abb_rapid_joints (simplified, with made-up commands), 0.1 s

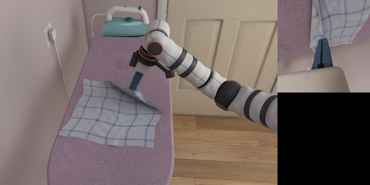R joints 40 53 84 52 -106 -1, 477 -481 979, 34 0 -94, 6 100 2, 2. Torso joints 722. Camera 418 246 1562, 4 -76 -64, -100 -6 0
MoveAbsJ [39.8,53.4,84.5,51.5,-106.4,-1.2], v10, fine, tool0;
g_MoveTo 1.5;
Set_torso [721.8];

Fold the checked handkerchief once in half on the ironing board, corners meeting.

MoveAbsJ [34.9,52.6,91.6,57.3,-103.6,-6.9], v300, fine, tool0;
g_MoveTo 0.0;
